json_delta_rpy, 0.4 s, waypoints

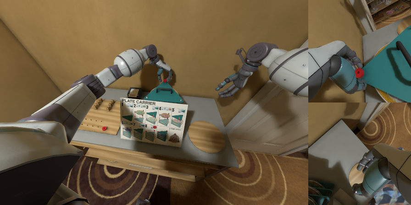R 749 -171 289, -34 63 -70, 30 -63 -71, 44, tips 22 26 153, 30 90 154, 6 90 154. L 832 226 226, -1 -1 -100, -51 86 0, 38, tips 21 -29 153, 30 -88 155, 6 -87 155. Base. Head 22 46. Camera 121 30 708, 65 26 -72, 37 -93 0

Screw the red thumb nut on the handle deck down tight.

{"right": {"position": {"x": -0.4, "y": 0.4, "z": 0.9}, "rotation": {"roll": 0.0, "pitch": -0.1, "yaw": 0.0}, "thumb": {"thumb_x": -0.2, "thumb_y": 0.1, "thumb_z": 0.0}, "index": {"index_x": 0.0, "index_y": -0.1, "index_z": 0.0}, "middle": {"middle_x": 0.0, "middle_y": 0.9, "middle_z": -0.1}}, "left": {"position": {"x": -26.0, "y": -8.6, "z": 0.4}, "rotation": {"roll": -0.1, "pitch": 0.0, "yaw": -0.1}, "grip": 0.30, "thumb": {"thumb_x": 0.2, "thumb_y": 0.6, "thumb_z": 0.0}, "index": {"index_x": -0.3, "index_y": 1.8, "index_z": -0.3}, "middle": {"middle_x": -0.3, "middle_y": 2.3, "middle_z": -0.4}}}
